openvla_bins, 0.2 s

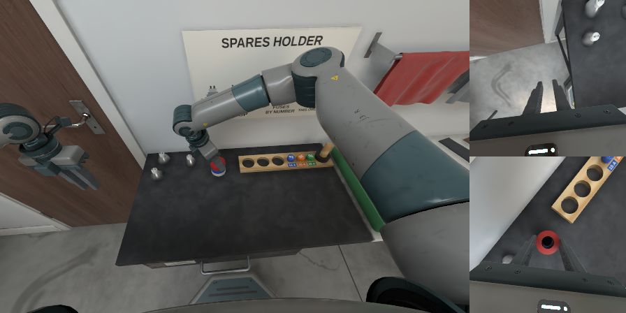R -69 24 718, 25 47 84, 57 63 -52, 59. L -471 93 584, 1 63 78, 100 -3 1, 26. Base. Head -4 50. Camera 1422, 0 -64 -77

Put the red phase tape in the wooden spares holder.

129 125 124 128 128 128 112 128 128 128 128 128 128 51 128 128 128 128 128
